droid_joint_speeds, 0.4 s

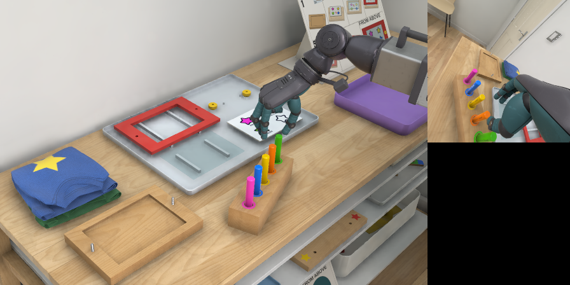R joints -12 94 65 29 -68 -55, 631 221 171, 5 1 -100, 48 88 3, 38, tips 15 21 122, 24 74 123, 6 74 123, -9 31 78, -18 32 70. Torso joints 590. Base. Camera -2 1056 842, 58 -59 -56, -70 -71 3

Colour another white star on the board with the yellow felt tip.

[-0.11, -0.04, 0.050, 0.07, -0.19, -0.18, 0.60, 0.000, 0.000, 0.000, 0.000, 0.000, 0.000, 0.000, 0.000, 0.000, 0.000, 0.000, 0.000, 0.000, 0.000, 0.000, 0.000, 0.000, 0.000, 0.000]
